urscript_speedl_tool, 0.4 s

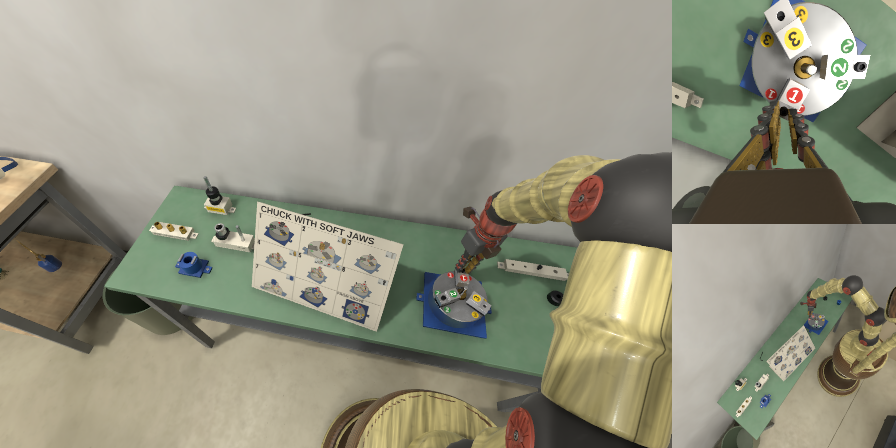R 380 806 430, -1 100 0, -94 -1 -33, 12. Base. Camera 922, 0 81 59, 100 0 0

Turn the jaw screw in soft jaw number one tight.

speedl(in_tool([0.004, -0.005, -0.001, 0.00, 0.00, 0.55]), a=5)
rq_move(254)
set_base([0.000, 0.000, 0.000])
